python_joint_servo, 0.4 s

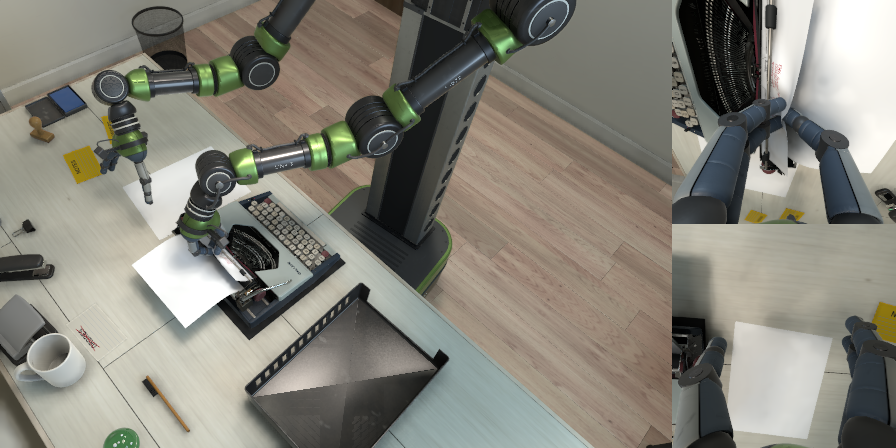R joints 25 32 69 42 -101 64, 674 -400 132, 32 -4 -95, 3 -100 5, 126, tips 0 -75 145, 12 74 147, -12 74 147. L joints -32 44 46 -16 -59 -151, 667 -118 107, -10 2 -99, 99 -13 -10, 0, tips 0 6 147, 12 -6 148, -12 -6 148. Torso joints 617. Camera 1037 462 1119, -49 -32 -81, -62 78 7
right.servo_j([0.431, 0.557, 1.205, 0.727, -1.765, 1.123])
right.gripper.move(0.126)
right.move_thumb(0.000, -0.075, 0.145)
right.move_index(0.012, 0.074, 0.147)
right.move_middle(-0.012, 0.074, 0.147)
left.servo_j([-0.553, 0.770, 0.801, -0.274, -1.034, -2.641])
left.gripper.move(0.000)
left.move_thumb(0.000, 0.006, 0.147)
left.move_index(0.012, -0.006, 0.148)
left.move_middle(-0.012, -0.006, 0.148)
torso.move(0.617)

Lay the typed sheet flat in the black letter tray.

left.servo_j([-0.556, 0.749, 0.875, -0.302, -1.033, -2.638])
left.move_thumb(0.000, 0.001, 0.145)
left.move_index(0.012, -0.002, 0.146)
left.move_middle(-0.012, 0.000, 0.146)
